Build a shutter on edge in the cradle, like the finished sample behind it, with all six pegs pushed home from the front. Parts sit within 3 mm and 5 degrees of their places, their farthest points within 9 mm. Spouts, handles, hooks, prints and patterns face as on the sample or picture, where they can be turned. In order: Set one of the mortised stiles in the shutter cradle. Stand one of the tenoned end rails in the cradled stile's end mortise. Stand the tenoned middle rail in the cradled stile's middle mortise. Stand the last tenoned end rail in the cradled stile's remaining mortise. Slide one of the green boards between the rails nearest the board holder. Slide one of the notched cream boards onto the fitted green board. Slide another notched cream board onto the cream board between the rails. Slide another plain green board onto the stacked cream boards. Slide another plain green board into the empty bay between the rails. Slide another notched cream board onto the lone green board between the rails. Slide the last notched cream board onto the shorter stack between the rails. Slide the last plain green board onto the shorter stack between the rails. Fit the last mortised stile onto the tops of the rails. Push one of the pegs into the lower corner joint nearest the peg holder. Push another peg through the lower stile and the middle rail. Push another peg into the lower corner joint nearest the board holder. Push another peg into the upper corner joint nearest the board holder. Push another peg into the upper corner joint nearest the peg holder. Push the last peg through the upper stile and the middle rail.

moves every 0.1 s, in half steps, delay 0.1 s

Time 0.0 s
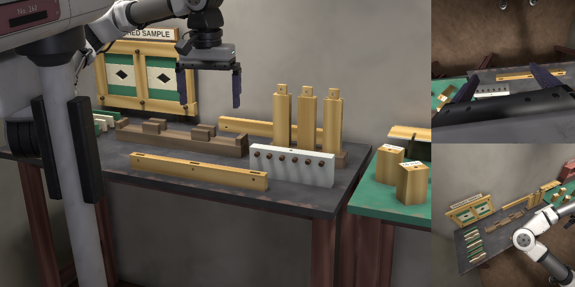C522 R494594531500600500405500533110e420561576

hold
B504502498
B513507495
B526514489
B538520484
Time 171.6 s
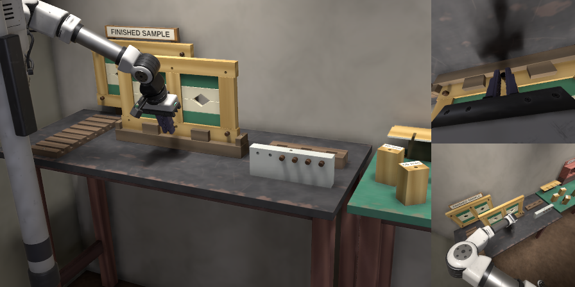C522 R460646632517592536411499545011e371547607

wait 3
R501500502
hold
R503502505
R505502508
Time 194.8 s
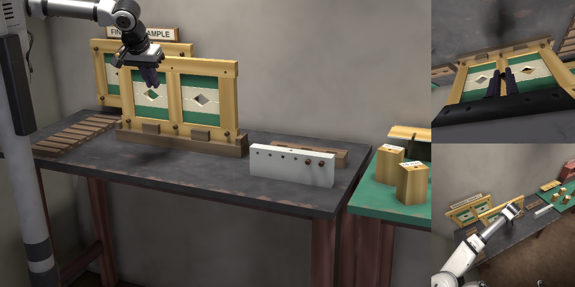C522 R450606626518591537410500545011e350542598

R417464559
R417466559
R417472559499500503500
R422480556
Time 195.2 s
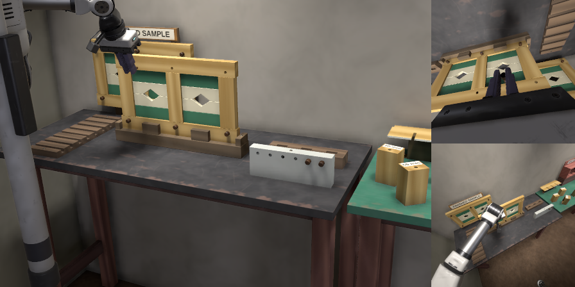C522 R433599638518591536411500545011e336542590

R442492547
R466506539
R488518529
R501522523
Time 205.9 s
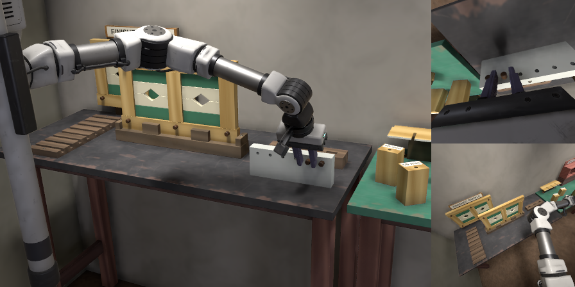C522 R553647565521589541411500545018e460570574

hold
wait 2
R496500493
R492500484
R488502474
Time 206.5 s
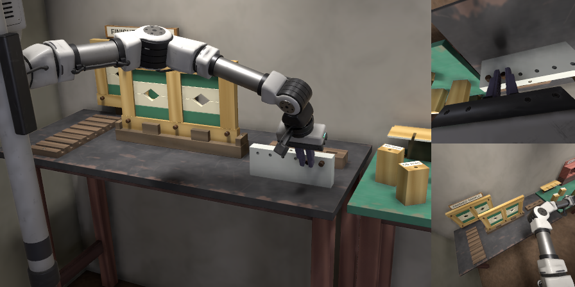C522 R552647564521589541411500545011e460570574

R485502469
R483500470
R480494477
R472480497
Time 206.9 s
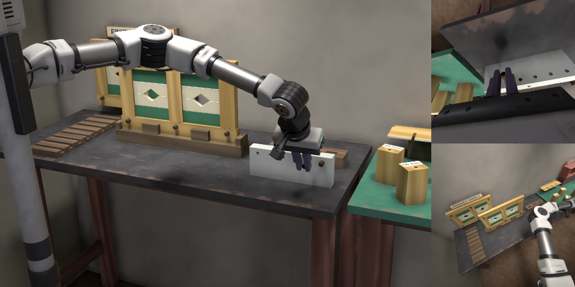C522 R549647559521589541411500545011e460569574

R459464517498500501500
R447448539497500502500
R438440552
R435438561497500502500
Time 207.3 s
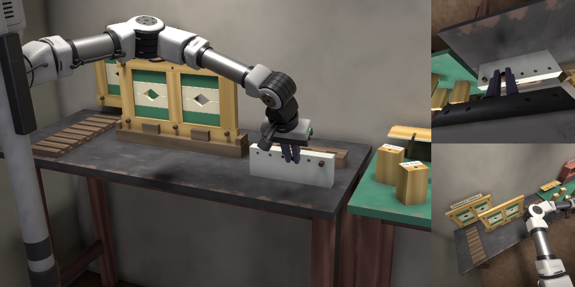C522 R542640561521589541411500545011e454564581

R434440564
R434442567497500502500
R435442566e422468546
R435442566497500502500
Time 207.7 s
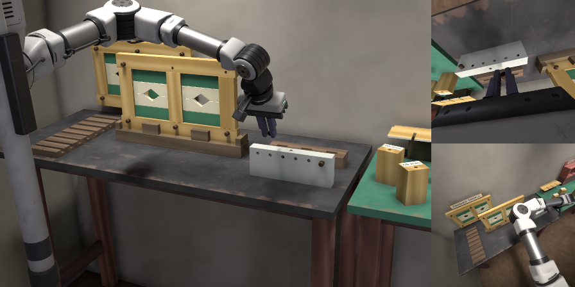C522 R528627574520590539411500546011e439554593

R435442566
R437440568497500502500
R438440566
R441440567498500504500
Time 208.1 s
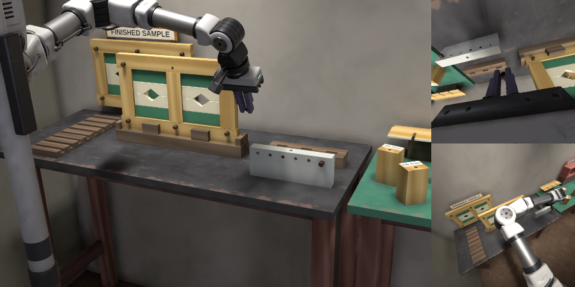C522 R515615588519591537411500546011e421547601

R441440567
R445442567498500501500
R452448562498500501500
R466468553
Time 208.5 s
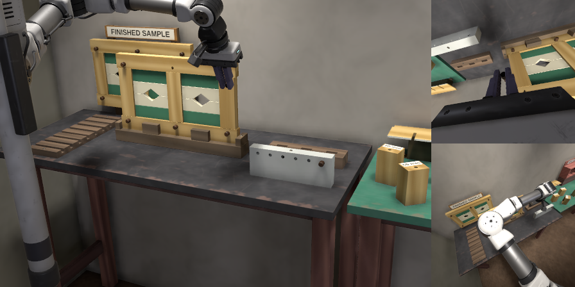C522 R503602602518592535411500546011e405541605

R481488544498500501500
R496508531
R505518523
R506516513
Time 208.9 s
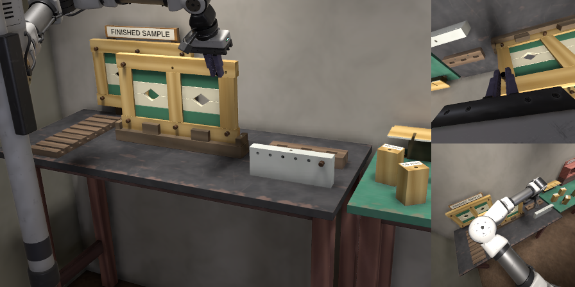C522 R498599612518592534411500546011e399540606

hold
hold
hold
hold
R503498505
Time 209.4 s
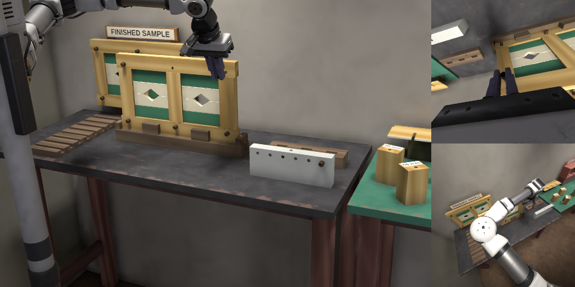C522 R499601613518592534411500546011e399542606

R507496510
R508498512
R505500511498498501500
R506498513497498502500
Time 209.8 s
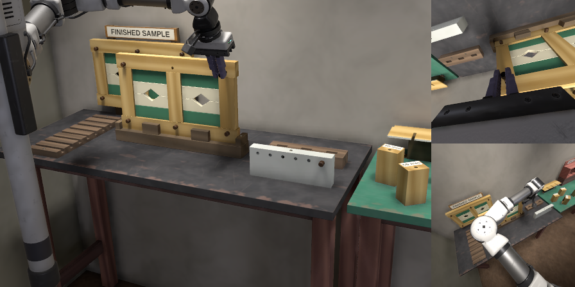C522 R500600615517592534411500546011e400542606

R508498519497500502500
R509498521498500501500
R508500523
R510500527
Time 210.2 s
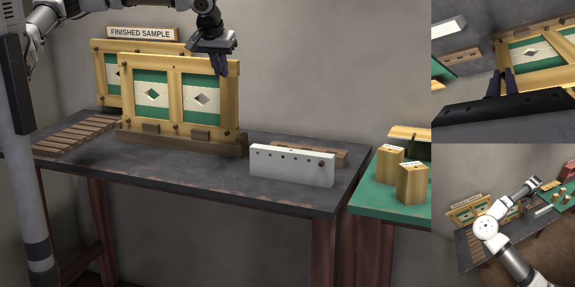C522 R501600618516593532411500546011e402543606

R511502528
R510502527
R509504525
hold
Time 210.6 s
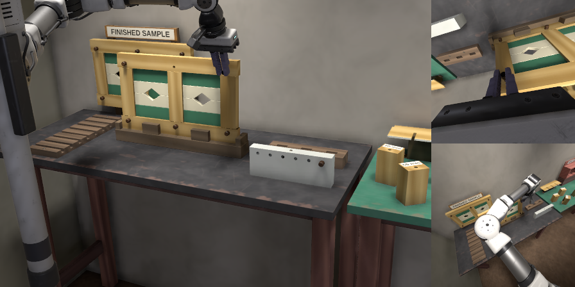C522 R502600619515594530411499546011e403543606

hold
R505504518505498497500
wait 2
R508504523
R510504530
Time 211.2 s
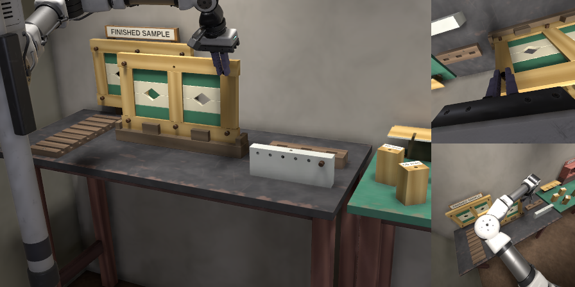C522 R502600620515594531411500545011e403543606

R512504533
R512504533
R509504528
hold
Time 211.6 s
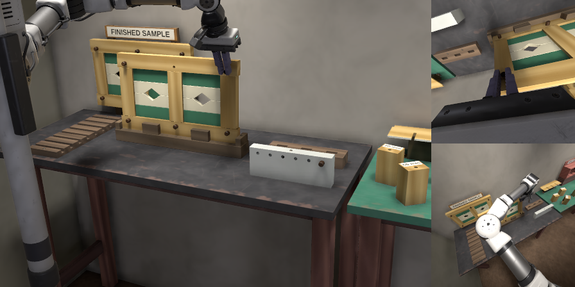C522 R503600622515594530411500545011e405544606

R506502520
hold
hold
hold
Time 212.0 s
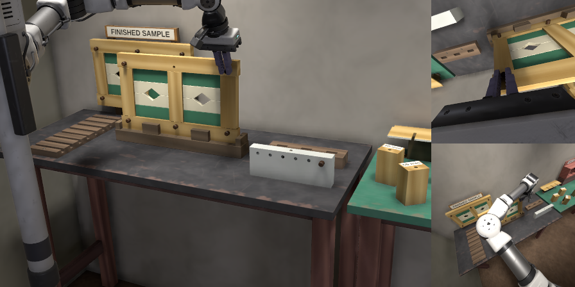C522 R504600623515594530411500545011e405544606

R507502522
R507502526507500496500
hold
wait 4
R504502514
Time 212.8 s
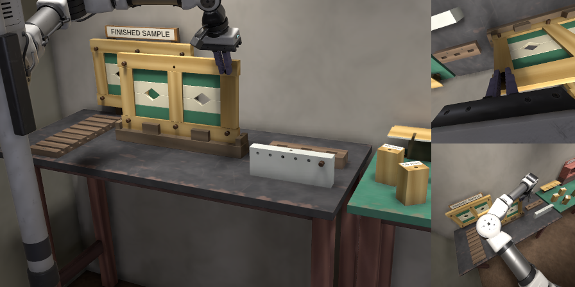C522 R504600623515594530411500545011e405544606

R501502504509500496500
R498502497509500496500
R495502492
R496502493
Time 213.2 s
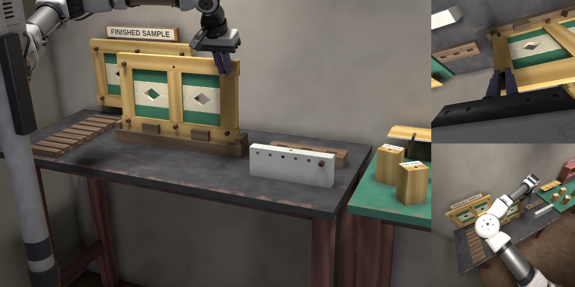C522 R503600622516593533411499546011e404543606

R498502497502500499500
hold
hold
R500502500500500500515
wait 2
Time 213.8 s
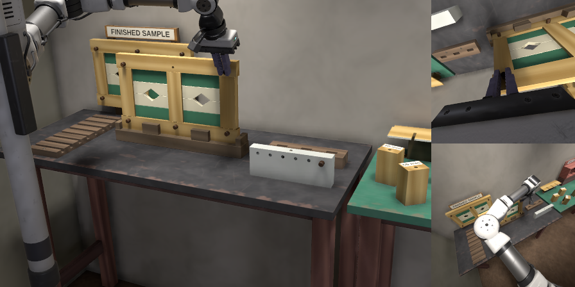C522 R503600621517592535411500546011e403543606

R500500500
hold
hold
hold
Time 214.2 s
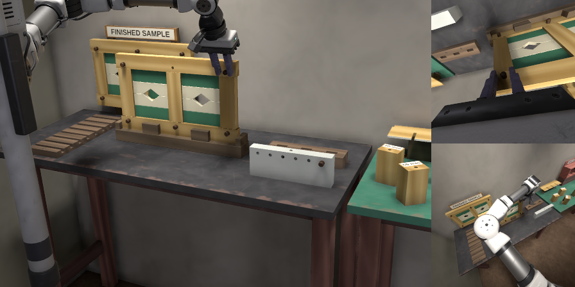C522 R503600621517592535411499546026e403543606

hold
R494494483
R489488464
R500492445
R519504430502500499500
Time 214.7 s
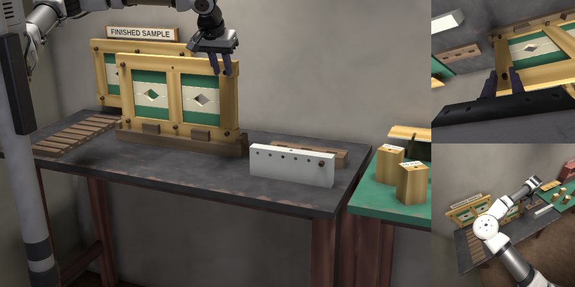C522 R502599618517592535411500546026e402541605

R542520418
R556530414502500499500e572514486
R564538415
R566542419502500499500
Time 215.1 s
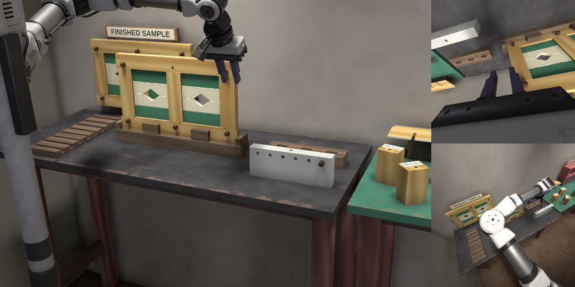C522 R509602602518592536411500546026e411541603

R567542420
R569544422503498498500
R570546424
R570548424502500499500
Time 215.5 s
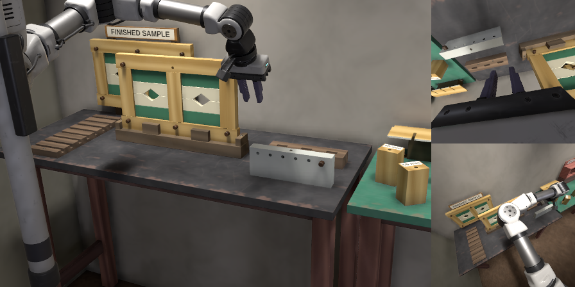C522 R523611585518591537411500545026e429546597

R569548426502500499500
R569548426503500498500
R570550428503500498500
R571554430
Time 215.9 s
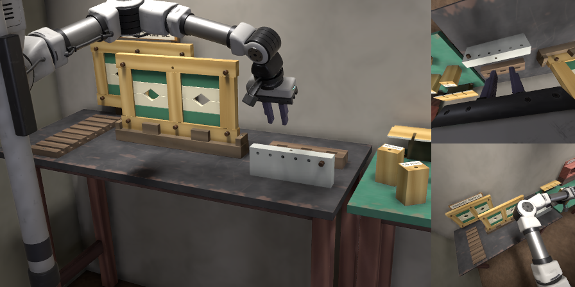C522 R537621569519590539410499544026e447552587

R570556435502500499500
R568558444503500498500
R557554463
R543548486
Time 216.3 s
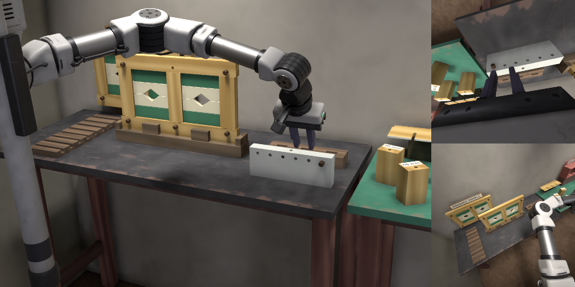C522 R551633556519589541410499544026e461561572

R528536510
R516528518
R507516515
R503506505
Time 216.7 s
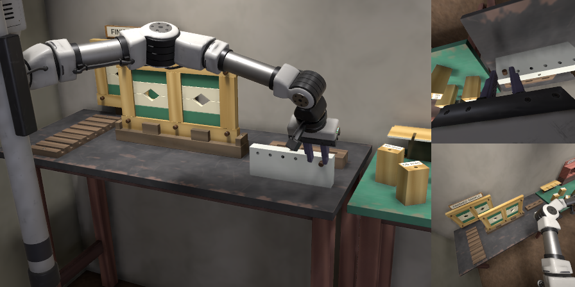C522 R558641556519589541410499544026e466567566

hold
hold
hold
R504510509
R508520519502502499500
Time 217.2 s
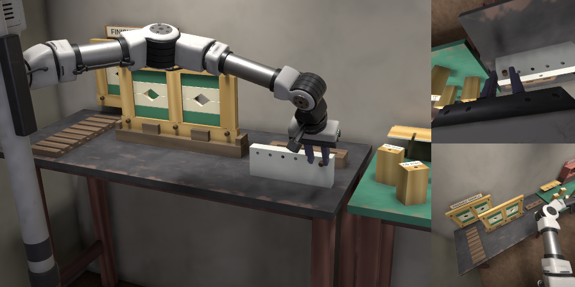C522 R558642556520589541410499544026e466568566

R510526522
R510522520
R507514510
hold
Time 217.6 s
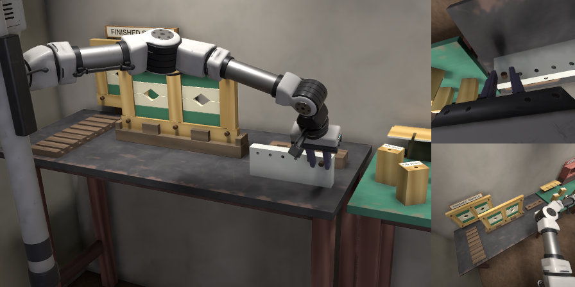C522 R560646561520589542411499545026e466571565

R500500500
R498500501499500498474
hold
hold
hold
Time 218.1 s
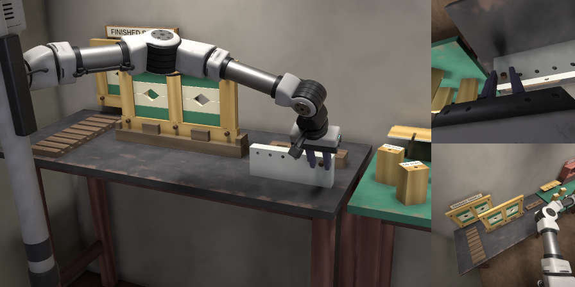C522 R560647561521589541411500545026e466571566

hold
hold
hold
hold
R497500492
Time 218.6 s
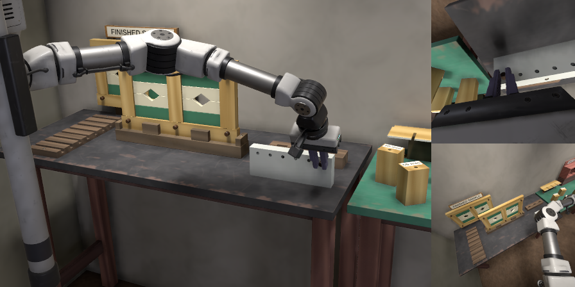C522 R560647561521589541411500545011e466571566

R493500485
R488502474
R485502469
R482500469
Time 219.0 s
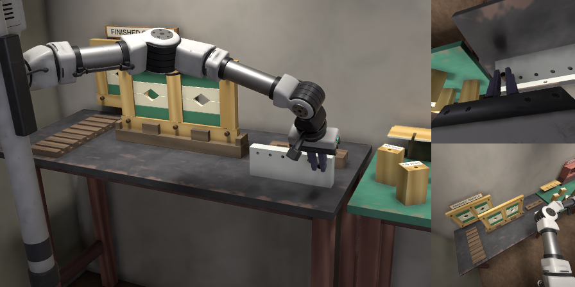C522 R559647557521589541411500545011e466571566

R476496475
R458486494
R438476514498498501500e464478555
R422464534e448468570
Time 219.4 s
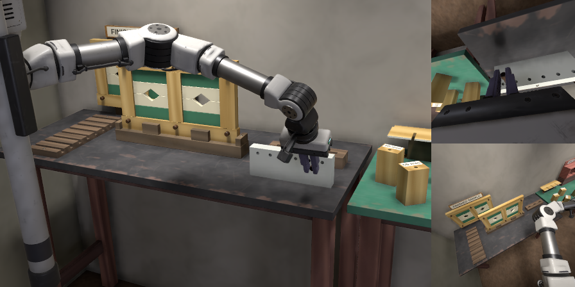C522 R552645554522589541411501545011e464568569

R416460543498500504500e433466577
R414456551e428460573
R416456555
R418458558498500501500
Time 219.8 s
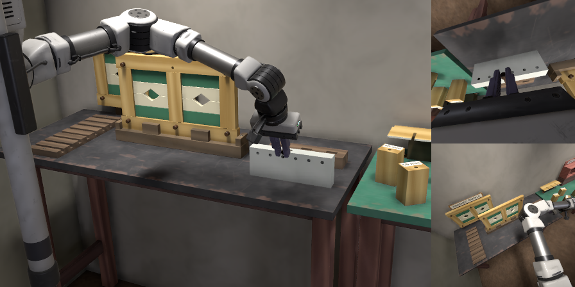C522 R535637563520589540411500545011e451561584

R419456560497498502500
R421454561
R422454563
R424454563498500501500
